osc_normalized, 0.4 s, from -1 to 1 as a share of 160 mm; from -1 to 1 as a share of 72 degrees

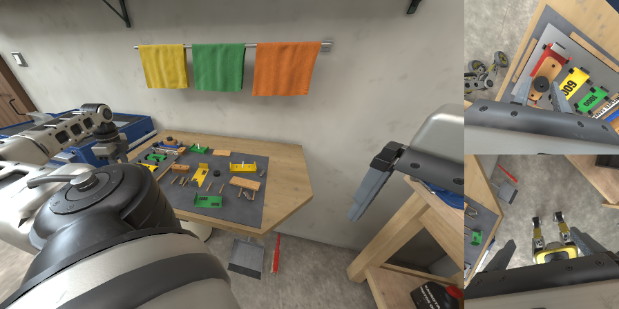R 278 29 282, 0 0 -100, 0 -100 0, 110. L 8 694 75, 0 0 -100, 51 86 0, 38. Base. Head 56 32. Camera 90 74 433, 47 70 -54, 83 -56 0

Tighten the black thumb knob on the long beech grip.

[0.000, 0.000, 0.000, 0.000, 0.000, 0.000, -1.00, 0.002, 0.000, 0.000, 0.003, -0.002, 0.618, 0.31, 0.000, 0.000, 0.000, 0.000, 0.000]
